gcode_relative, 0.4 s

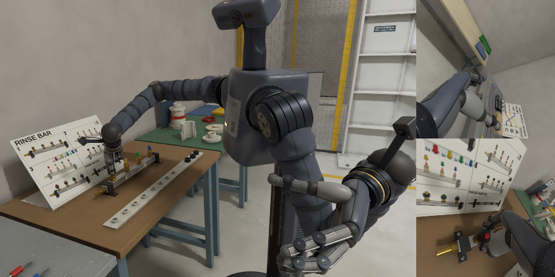R 546 -320 92, 3 1 -100, 16 -99 -1, 24, tips 13 26 124, 24 64 126, 6 65 125, -10 40 58, -21 40 53. L 221 496 361, 95 -29 5, -29 -90 33, 96, tips 15 12 123, 21 -106 124, 4 -106 125, -13 -107 122, -28 -104 102. Base. Camera 385 766 575, -22 -92 -33, -97 25 -3

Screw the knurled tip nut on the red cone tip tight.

T1 G91 G1 X-1.9 Y0.8 Z-0.3 A0.0 B0.1 C-47.0 S8.7
T1 M100 (ring) 0.1 0.8 -1.0
